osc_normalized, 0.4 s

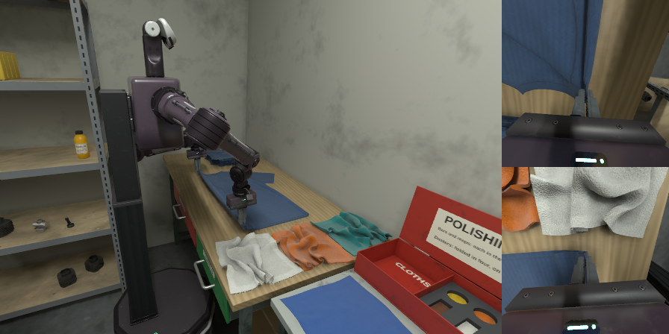R 289 -342 879, 5 0 -100, -100 0 -5, 3. L 292 303 881, 5 0 -100, -100 0 -5, 3. Base. Camera -101 -1163 1441, 43 84 -34, 89 -45 3

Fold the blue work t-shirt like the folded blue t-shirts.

[-0.185, 0.003, -0.159, 0.004, 0.046, 0.000, 1.00, -0.183, -0.004, -0.160, -0.003, 0.052, 0.000, 1.00, 0.000, 0.000, 0.000]
